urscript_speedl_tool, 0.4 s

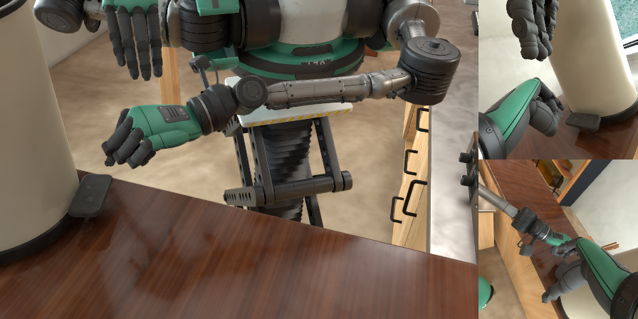R -139 298 663, 0 100 0, 25 0 -97, 96, tips 15 -12 123, 21 106 124, 4 106 125, -13 107 122, -28 104 102. L -186 410 534, -68 72 -16, 57 65 51, 0, tips 21 -44 81, 17 -47 124, 6 -44 75, -10 -40 66, -22 -39 60. Camera 523, 0 61 80, 100 0 0

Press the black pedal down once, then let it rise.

speedl(in_tool([0.000, 0.000, 0.000, 0.00, 0.00, 0.00]), a=5) # right
rq_move(0) # right
set_thumb([0.000, 0.000, 0.000]) # right
set_index([0.000, 0.000, 0.000]) # right
set_middle([0.000, 0.000, 0.000]) # right
set_ring([0.000, 0.000, 0.000]) # right
set_little([0.000, 0.000, 0.000]) # right
speedl(in_tool([-0.071, 0.020, -0.115, 0.00, 0.00, 0.00]), a=5) # left
rq_move(255) # left
set_thumb([0.000, 0.000, 0.000]) # left
set_index([0.000, 0.000, 0.000]) # left
set_middle([0.000, 0.000, 0.000]) # left
set_ring([0.000, 0.000, 0.000]) # left
set_little([0.000, 0.000, 0.000]) # left
